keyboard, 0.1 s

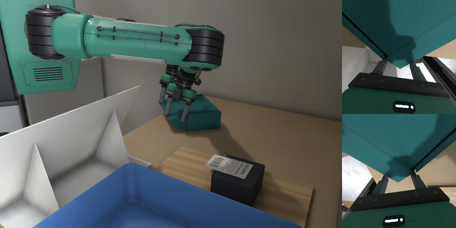R 21 439 1061, -24 97 -6, 83 17 -53, 65. L -23 438 1254, -24 97 -5, -49 -17 -86, 65. Base. Camera 511, 0 38 93, 100 0 0

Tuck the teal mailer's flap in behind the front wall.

R> r1 s2 l2 x1 L> r11 w1 q1 z31
